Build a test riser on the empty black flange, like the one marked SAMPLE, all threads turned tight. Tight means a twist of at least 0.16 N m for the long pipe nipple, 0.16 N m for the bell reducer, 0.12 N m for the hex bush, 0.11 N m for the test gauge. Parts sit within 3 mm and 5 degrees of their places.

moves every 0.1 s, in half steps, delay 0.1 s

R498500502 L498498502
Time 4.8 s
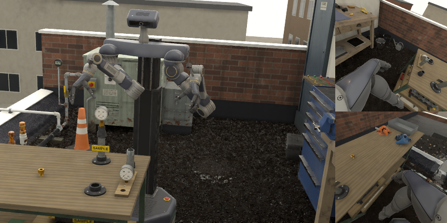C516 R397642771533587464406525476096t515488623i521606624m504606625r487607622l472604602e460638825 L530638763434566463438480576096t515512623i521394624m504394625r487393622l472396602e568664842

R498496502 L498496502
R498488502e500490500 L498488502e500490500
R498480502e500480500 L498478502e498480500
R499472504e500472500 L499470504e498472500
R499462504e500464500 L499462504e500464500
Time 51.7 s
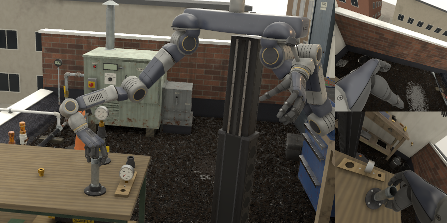C516 R439666628500600500592500462036t515522624i524572625m506572625r490540566l479539560e472602678 L586578546425566492472480594096t515512623i521394624m504394625r487393622l472396602e652604604

Ri500495500m500495500
Rt500503500i500495500m500496500
R501500504500502500500i500499500m500499500
R499500504500504500500t501515496i499493498m500494498r500500498l500501498
R500500502500520500500t503526491i498488496m500488495r500500497l501500497
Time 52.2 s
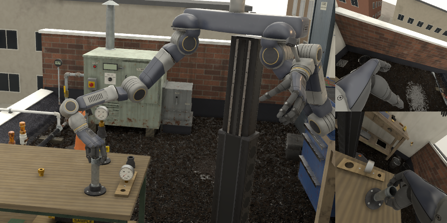C516 R439666628500600500592500461027t515527624i524568625m506569625r490540565l479539559e472602679 L586578546425566492472480594096t515512623i521394624m504394625r487393622l472396602e652604604

R502498502500542500500t503527491i498487496m500487495l501500497e522530535
R502498502500568500500i498486496m500486495r500500497l501501497
R502500502500590500500t503524492i498487496m500487495r500500497l501500497
R502500502498602502500t503522493i498488497m500488496l500500498
R502498502500604502500t502520494i498489497m499489496r500500497l500500498
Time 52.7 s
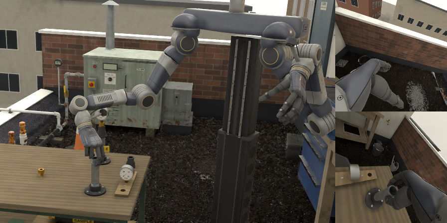C516 R439666628500600500546500411024t515528624i524567625m507568625r491540561l479539555e488616690 L586578546425566492472480594096t515512623i521394624m504394625r487393622l472396602e652604604

R500498502500604500500t502518495i498490498m499490497l500500498
R500500502500604500500t502516495i499491498r499501497l500501498
R500500502500604500500t502515496m500491497l500501498
R500500502500602500500t501514496m500492497
R500498500498596500500t501513497i498492498r500501499l500501499
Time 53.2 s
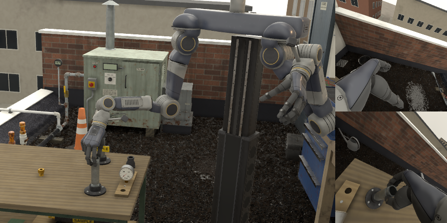C516 R439666628500600501452501412025t516528624i525567625m506568625r490541557l479541552e513624694 L587578545425566492472480594096t515512623i521394624m504394625r487393622l472396602e652603604

R500498502500590500500t501512497e545504494
R498500502500588500500i498493498m500493498r500501499l500501499
R498500504500588500500r500501499e512500481
R498498504500590500500m500494498
R499500504502594500500r500501499e485496456
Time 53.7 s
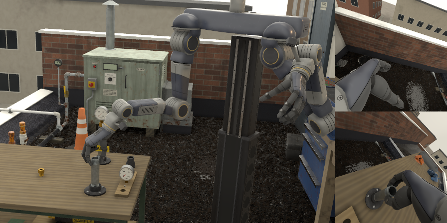C516 R439666628501600500403501477025t516527624i524567625m506568625r490542556l478542551e519625691 L587578545425566492472480594096t515512623i521394624m504394625r487393622l472396602e652604604

R499500504502602500500
R499500504500606500500
R497500506500606500500
R499498506502606500500t500515496m500493498
R499498506502606500500i499493498
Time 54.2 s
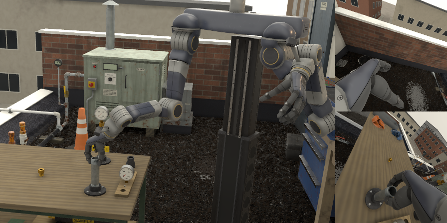C516 R439667628500600500427500568025t516527624i524567625m506567625r490543556l478542551e509619670 L587578545425566492472480594096t515512623i521394624m504394625r487393622l472396602e652604604

R499500506500604500500
R499500506500602500500
R501498506500586500500
R501498506500564500500
R501498506500536500500
